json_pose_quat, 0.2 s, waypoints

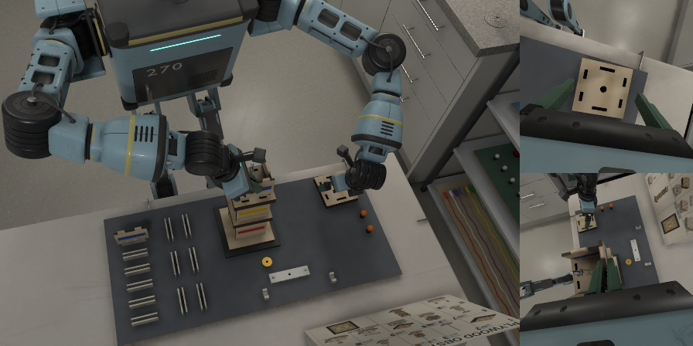R 493 51 319, 7 57 -82, 99 -12 0, 5. L 436 359 65, -42 4 -91, 7 100 1, 110. Base. Camera 984 -207 1250, -47 25 -84, 38 92 7
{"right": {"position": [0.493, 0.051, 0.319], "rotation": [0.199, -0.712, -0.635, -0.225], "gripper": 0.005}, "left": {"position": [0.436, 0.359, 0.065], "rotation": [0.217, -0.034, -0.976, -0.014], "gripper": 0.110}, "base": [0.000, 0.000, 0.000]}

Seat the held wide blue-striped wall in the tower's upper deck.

{"right": {"position": [0.491, 0.051, 0.316], "rotation": [0.203, -0.711, -0.634, -0.228], "gripper": 0.000}}
